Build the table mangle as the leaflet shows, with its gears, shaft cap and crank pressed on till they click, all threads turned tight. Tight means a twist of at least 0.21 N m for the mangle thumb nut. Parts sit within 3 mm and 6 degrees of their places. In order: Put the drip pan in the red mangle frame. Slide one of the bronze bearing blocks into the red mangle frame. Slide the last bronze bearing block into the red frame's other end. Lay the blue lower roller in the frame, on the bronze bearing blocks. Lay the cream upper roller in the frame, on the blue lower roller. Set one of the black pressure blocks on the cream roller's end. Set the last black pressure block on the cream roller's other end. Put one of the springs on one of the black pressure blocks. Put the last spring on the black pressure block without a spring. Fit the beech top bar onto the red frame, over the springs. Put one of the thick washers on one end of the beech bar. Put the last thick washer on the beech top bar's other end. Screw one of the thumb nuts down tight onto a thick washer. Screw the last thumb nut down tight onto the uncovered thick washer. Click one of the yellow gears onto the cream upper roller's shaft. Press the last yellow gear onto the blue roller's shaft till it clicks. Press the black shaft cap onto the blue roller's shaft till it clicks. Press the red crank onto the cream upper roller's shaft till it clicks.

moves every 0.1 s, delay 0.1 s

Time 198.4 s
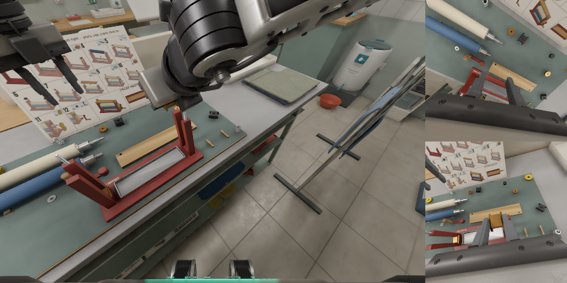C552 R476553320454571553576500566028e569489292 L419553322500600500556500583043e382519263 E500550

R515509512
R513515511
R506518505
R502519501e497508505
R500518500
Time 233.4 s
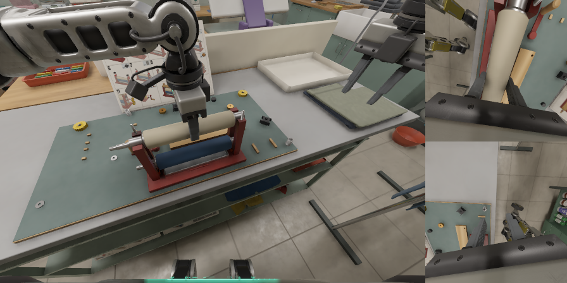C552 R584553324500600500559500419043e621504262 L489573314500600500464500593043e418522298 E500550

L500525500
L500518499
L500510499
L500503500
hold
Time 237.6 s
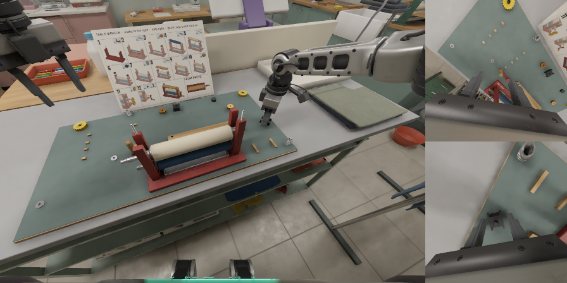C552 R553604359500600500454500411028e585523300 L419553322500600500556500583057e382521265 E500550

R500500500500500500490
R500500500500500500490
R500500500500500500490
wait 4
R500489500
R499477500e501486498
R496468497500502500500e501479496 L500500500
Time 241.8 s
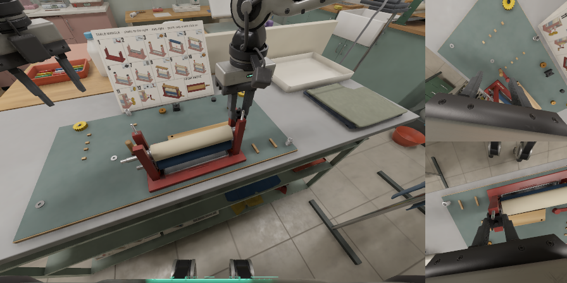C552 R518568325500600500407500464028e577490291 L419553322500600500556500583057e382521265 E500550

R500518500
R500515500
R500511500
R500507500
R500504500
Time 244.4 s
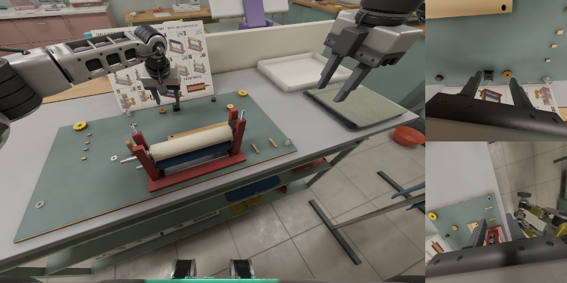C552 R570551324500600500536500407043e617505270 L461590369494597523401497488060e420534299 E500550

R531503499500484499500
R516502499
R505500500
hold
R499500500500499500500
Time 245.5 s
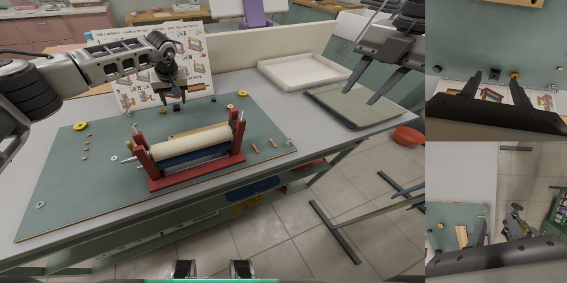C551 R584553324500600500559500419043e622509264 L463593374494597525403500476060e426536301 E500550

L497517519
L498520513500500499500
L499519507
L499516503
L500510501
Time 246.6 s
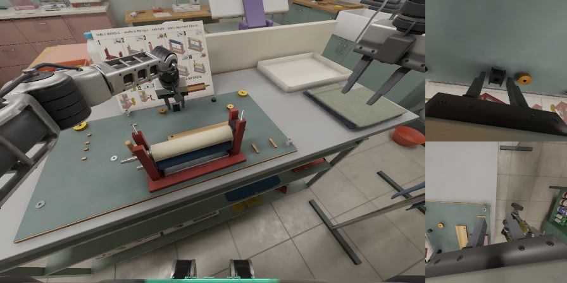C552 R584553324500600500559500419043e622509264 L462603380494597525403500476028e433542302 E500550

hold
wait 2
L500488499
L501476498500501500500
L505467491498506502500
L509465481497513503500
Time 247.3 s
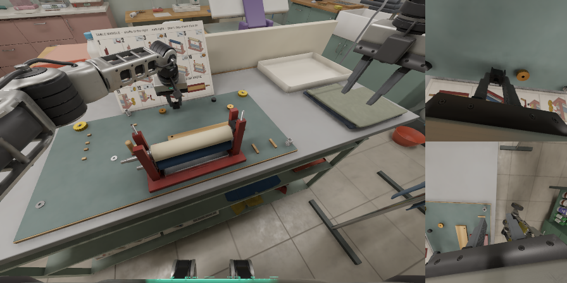C552 R584553324500600500559500419043e622509264 L462598380495597525403501477028e431539302 E500550

L513468471495523504500
L516473464493531505500
L517478464492535506500
L517480466492536505500e493485497
L515481468492537504500
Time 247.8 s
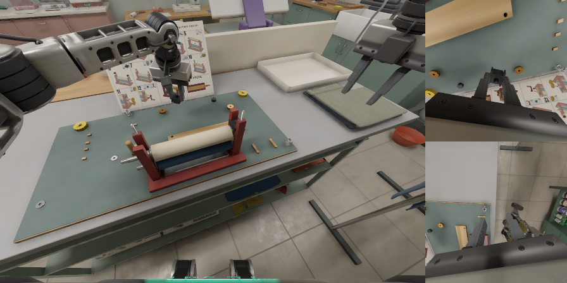C552 R584553324500600500559500419043e622509264 L470582365496598518403492522028e424531301 E500550

L514481470492537503500
L513482470492537502500
L512484470493537501500
L509485470494537500500
L506485469494536499500
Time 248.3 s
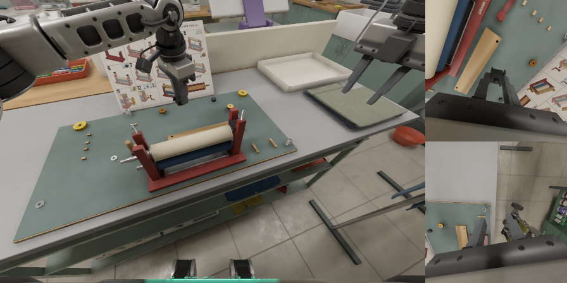C552 R584553324500600500559500419043e622509264 L477572348500600506440495580028e421525300 E500550

L503486469494536499500
L500488468494537498500
L497490467494537497500
L493492467495536496500
L490493467495536495500
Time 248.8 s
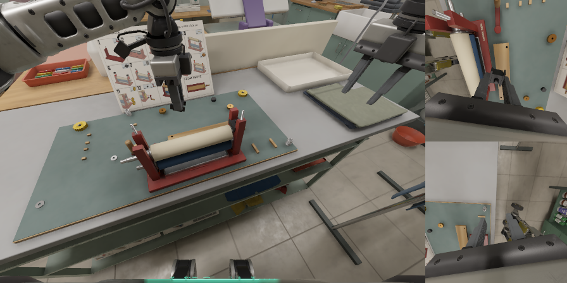C552 R584553324500600500559500419043e622509264 L479565331503600495505505600028e416524297 E500550

L487494466495536495500
L483496466496537494500e477496486
L480497465496537493500e474496483
L478497463496536492500e473502481
L477498461496534492500
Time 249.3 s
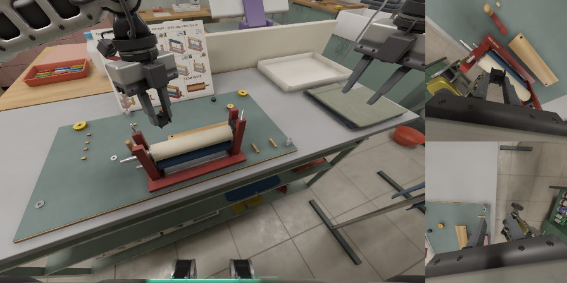C552 R584553324500600500559500419043e622509264 L471562312507599484568507573028e404524290 E500550

L479498466496528493500
L484499473497520495500
L491500485498511497500
hold
L500500500
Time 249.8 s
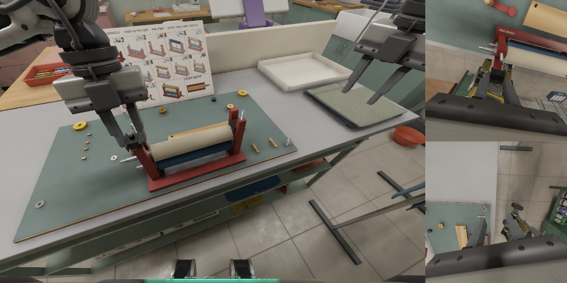C551 R584553324500600500559500419043e622509264 L462561296509597476594500535028e393527281 E500550

hold
hold
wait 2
L497500509
L494501516501499500500
L495505514
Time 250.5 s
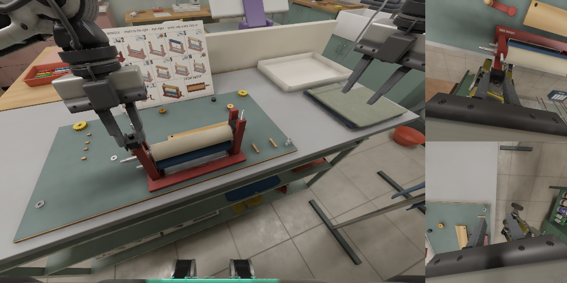C551 R584553324500600500559500419043e622509264 L461561298509597476594500535028e393527281 E500550

L497508508
L499508503
L499507501
L500507500
L500506499
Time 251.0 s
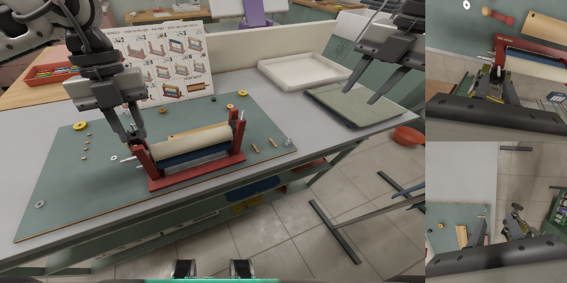C552 R584553324500600500559500419043e622509264 L460565302509597477593500536028e393529281 E500550

L500504500
hold
hold
hold
L500508500
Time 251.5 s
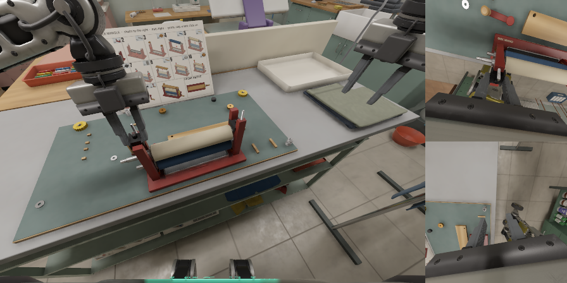C552 R584553324500600500559500419043e622509264 L460567302509597476593500536028e393530281 E500550

L500515500
L500518500
L500516500
L500511500
L500507500
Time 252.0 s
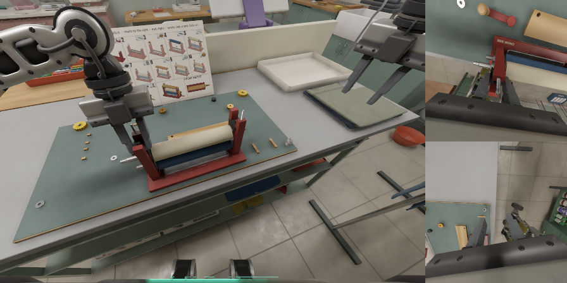C552 R584553324500600500559500419043e622509264 L460575302509597476593500536028e392534280 E500550

hold
L500501500
hold
hold
R495511505500495500507 L500500500500500500515
R491524510500489500500 L500498500
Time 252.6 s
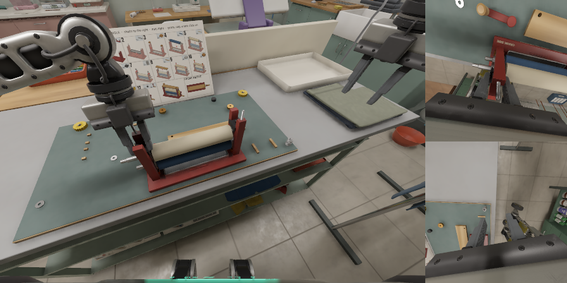C552 R584553324500600500559500419046e622509264 L460575302509597477593500536029e392534280 E500550

R487536514500481500500 L500487500
R485543516500475500500e491507519 L500473501500498501500e501485502
R483547517500471500500e489507522 L497458505503490504500e503476501
R483547518500469500500 L492451511506482506500e502466499
R483546518500471500500 L480462525508476508500e497469493
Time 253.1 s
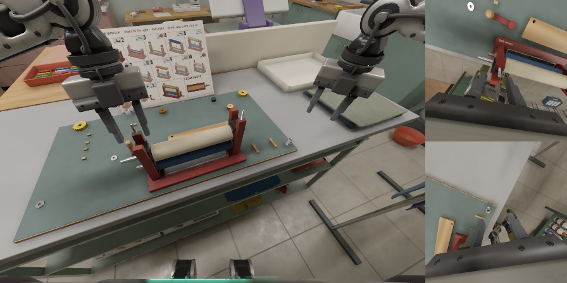C552 R575577334500600499590500457050e616514275 L458559304507598482587502549043e393524281 E500550

R484543517501474500500 L467478538509472508500e493477488
R487535514501481500500 L457490541510472507500e489486484
R491525509501488500500 L450496536510476505500e485496481
R495513504 L444499523507485503500e482503477
R498504502500498500500 L443500512503493502500e481504474
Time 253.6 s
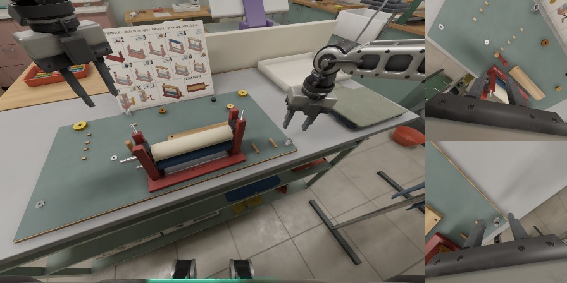C552 R569594340500600500599500486050e610520284 L434553321501600499558500582043e386518271 E500550

L452500504e485505478
R500499500 L466500500
L482501499
hold
hold
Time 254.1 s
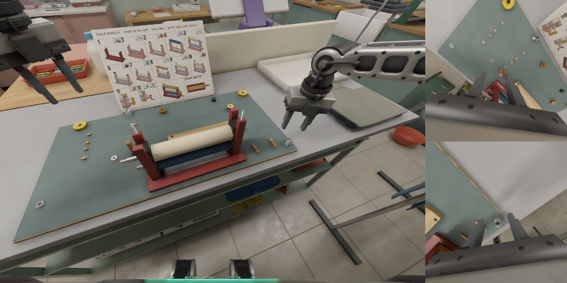C552 R569593340500600500599500487050e610520284 L419553322500600500556500583043e382520264 E500550

hold
hold
R498505491500501501488
R496511482
R497516482
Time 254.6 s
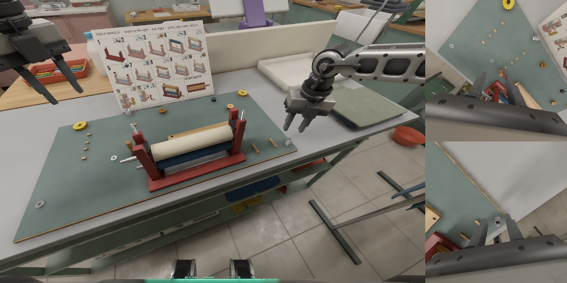C552 R568595337500600500599500486038e611520283 L419553322500600500556500583043e382520264 E500550

R498518487
R498518493 L500500500
R499515498
R500509500
hold
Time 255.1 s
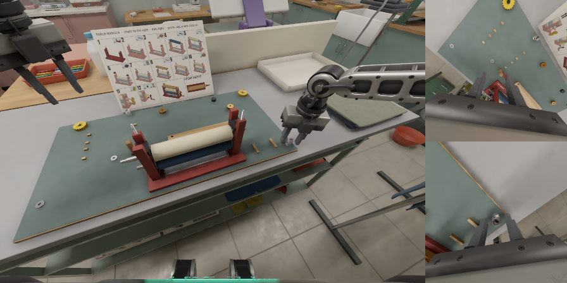C552 R567604332500600500599500486038e612524282 L419553322500600500556500583043e382520264 E500550

hold
R500499500501500500462
hold
R500500500500500500500
hold
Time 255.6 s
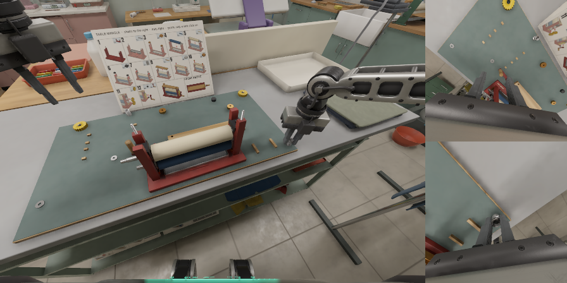C552 R567604332500600500599500486018e613524282 L419553322500600500556500583043e382520264 E500550

hold
hold
R500489500
R498477500
R493466499500498500500
R485461498500496500500e496483501
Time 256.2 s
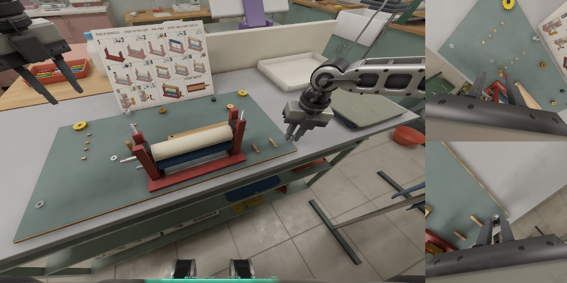C552 R566595332499600500599501487018e613521281 L419553322500600500556500583043e382520264 E500550

R475457497500492500500e491480505
R466457495499488499500e485477509
R461458494499486499500
R458461494500485500500
R454467493500484500500
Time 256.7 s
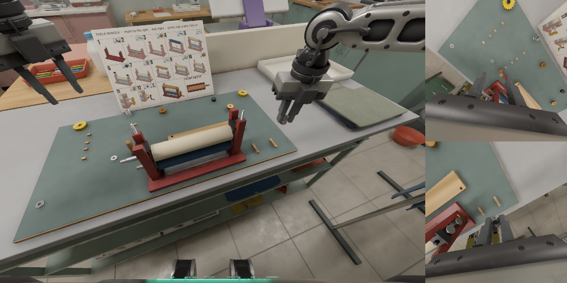C552 R548572329500600500600500509018e605509286 L419553322500600500556500583043e382520264 E500550

R450474493500484500500
R448481493500485500500
R450487493500488501500e465488516
R459493494500491501500
R470497495500494500500
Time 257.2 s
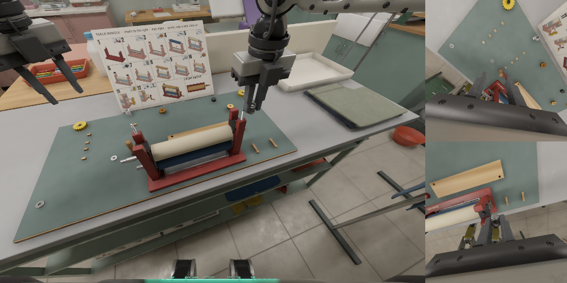C552 R524563326500600500595500532018e590504293 L419553322500600500556500583043e382520264 E500550

R484500497
hold
R500500500500500501500
hold
hold
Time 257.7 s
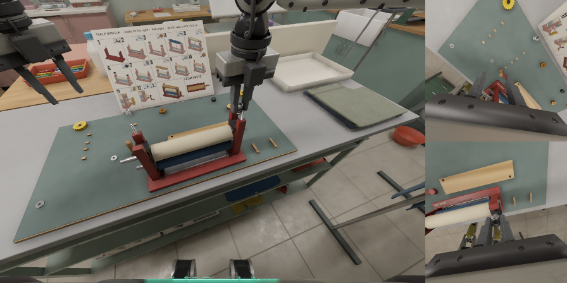C552 R518563324500600500593500535018e584503296 L419553322500600500556500583043e382520264 E500550

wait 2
R501506500
R501513500
R500514500
R500512500
R500509500
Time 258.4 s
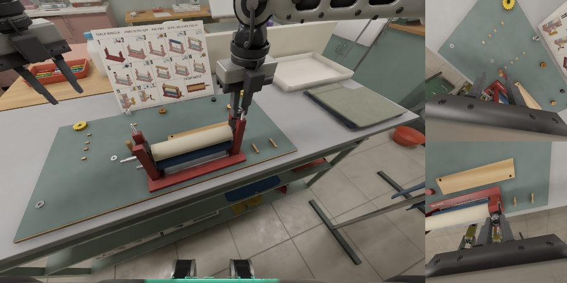C552 R518567324500600500594500535018e584505296 L419553322500600500556500583043e382520264 E500550

R500507500
R500507500
R500506500
R500503500
R500501500
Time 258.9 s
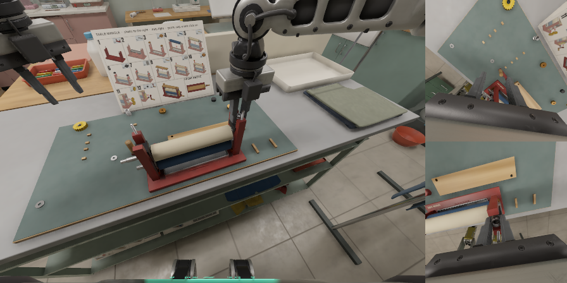C552 R518571325500600500594500535018e584507297 L419553322500600500556500583043e382520264 E500550

hold
hold
R500500500500500500516 L498510510501492499507
R501498500 L496520521502484498500
R504489502 L494527529503476497500
R510479506500501500500 L494529531503470495500
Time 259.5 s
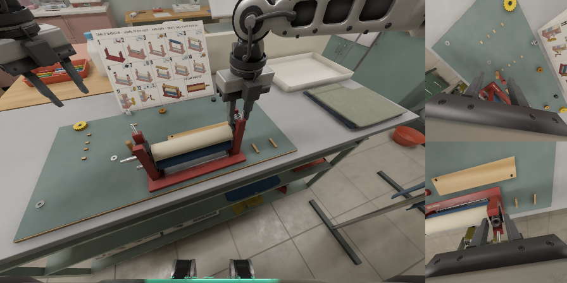C551 R518571325500600500594500535034e584507297 L418557326501600502546498589050e382521265 E500550

R526478516500510500500e513492491 L495529531503467494500
R542483526500521500500e520494488 L495528530503466495500
R551488528499529500500e523498487 L496527529503466494500
R554490525500533500500e523499486 L495526528503466493500
R556490515500535499500 L494526528502467493500
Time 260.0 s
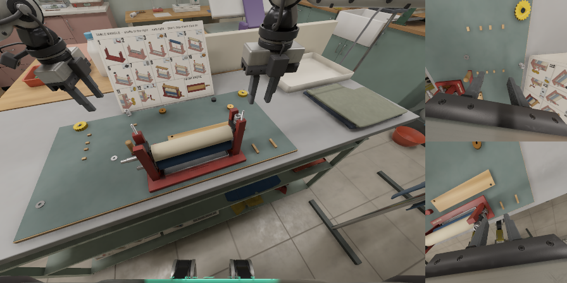C552 R537561336500600500600500503034e595504290 L415574344509599510481492598050e385527271 E500550

R557489504500536499500 L495527529502467492500
R558489491500537500500 L495529531501467492500
R556490482500536500500 L494529531501469492500
R553491475500533499500e534502461 L495525527501476493500
R549491473500529499500 L496520521500483495500
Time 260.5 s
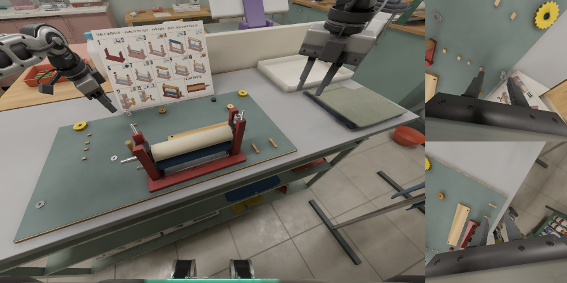C552 R565556335499600500583500444034e610505278 L412588359514597518432497573050e390532278 E500550

R539493476500522500500 L498511512500491497500
R528495483500514500500
R514497491
R504499497499501499500
hold
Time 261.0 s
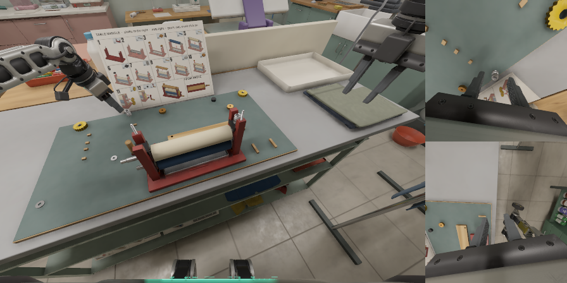C551 R584553324500600501559501419034e622508264 L410593364516597520421500561050e394535282 E500550

hold
R500500500500500500500
hold
hold
L506505508500500500488
L512510515
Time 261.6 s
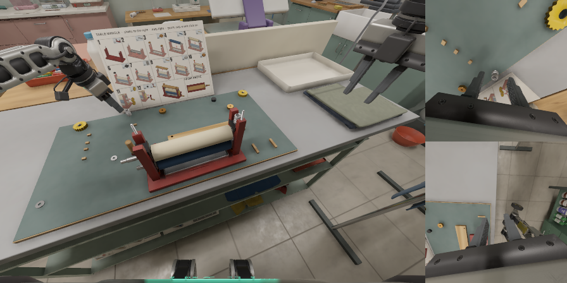C552 R584553324500600500559500419034e621508264 L410593365516597520421500561050e394535282 E500550

L512516515
L508518511501500500500
L504518506
L501515502
L500509500
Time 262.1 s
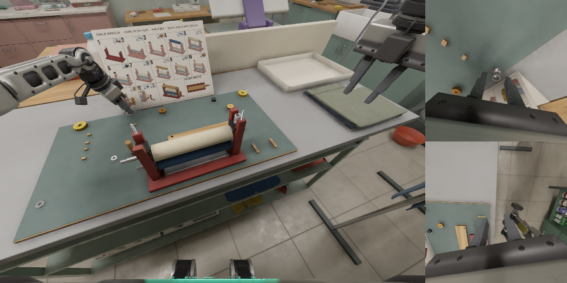C552 R584553324500600500559500419034e621508264 L415602371516597521421500561038e401539288 E500550

hold
hold
L500499500500500500462
hold
L500500500
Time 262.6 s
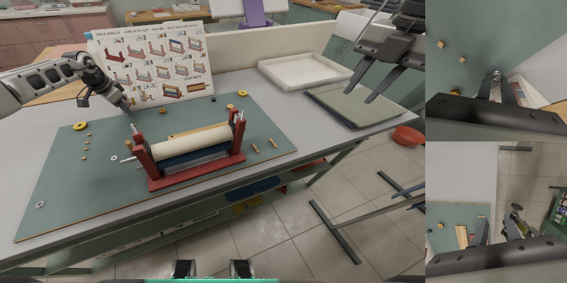C552 R584553324500600500559500419034e621508264 L415603370516596521421500561018e401540288 E500550

hold
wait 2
L500488500
L501476498
L507467490
L513464481
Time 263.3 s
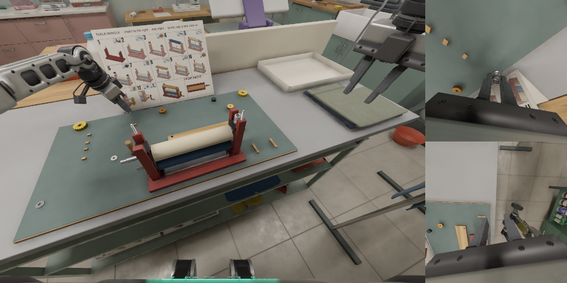C552 R584553324500600500559500419034e621508264 L415598370516596521421500562018e400538287 E500550

R500500500 L519463471
Re500500500 L525465463e478481478
L528467458499506501500
L527467457498513503500
L526469460498523505500
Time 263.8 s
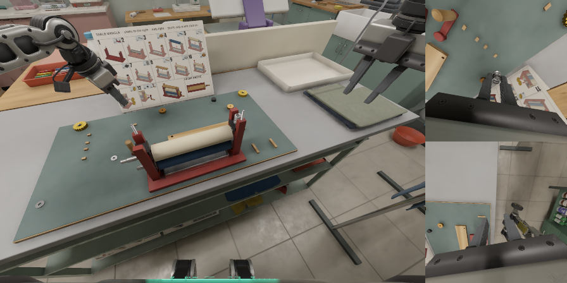C552 R584553324500600500559500419034e621508264 L426579354516597521423498564018e389528277 E500550

L524471462497532506500
L522473465497536506500
L521475467497537505500
L520477469496537504500
L519478470496537503500
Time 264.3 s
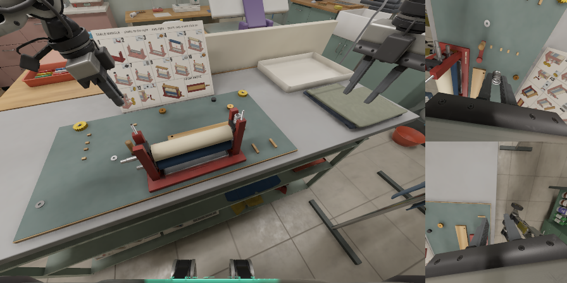C552 R584553324500600500559500419034e621508264 L439564334514599509469495595018e387523274 E500550

L518478471496537501500e505489504
L518478471496536500500
L518478471496536500500
L519480470496537499500
L520485468496536497500
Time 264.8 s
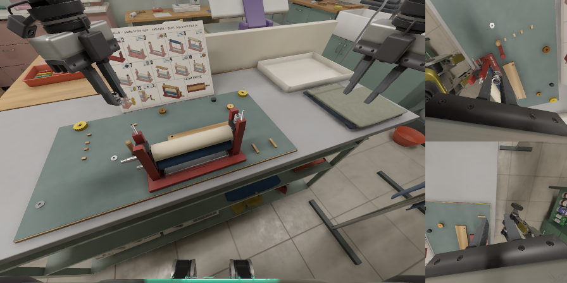C552 R584553324500600500559500419034e621508264 L449552318512599494536501593018e390518276 E500550

L521493467496536496500
L518513471496535495500
L514531478496533495500e502513505
L507535487496526496500e500515503
L502528495498517497500
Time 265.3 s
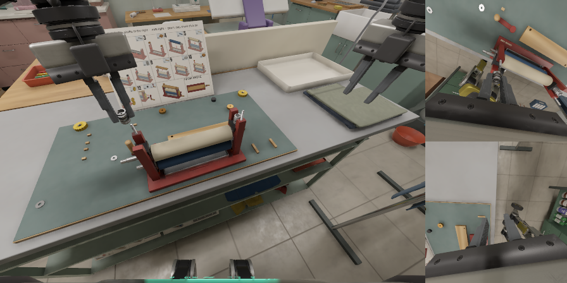C552 R584553324500600500559500419034e621508264 L459554303510597480586502550018e393520280 E500550

L500516499499508498500
hold
hold
L500500500500500500500
hold
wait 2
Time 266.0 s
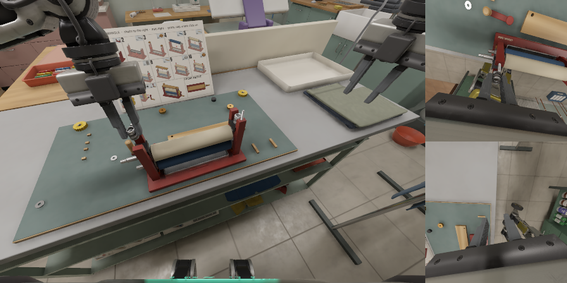C552 R584553324500600500559500419034e621508264 L460562301509597476593500536018e393524280 E500550

L501506500
L501513500
L501515500
L501512500
L500509499
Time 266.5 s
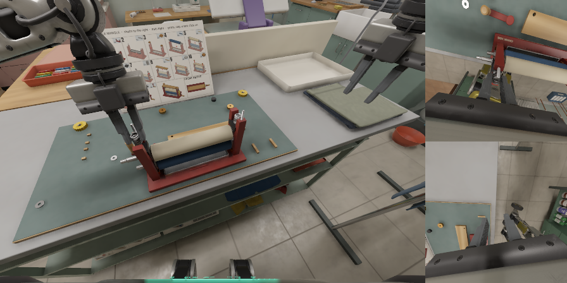C552 R584553324500600500559500419034e621508264 L460567301509597476593500536018e393526281 E500550

L500507500
L500506500
L500506500
hold
L500501500
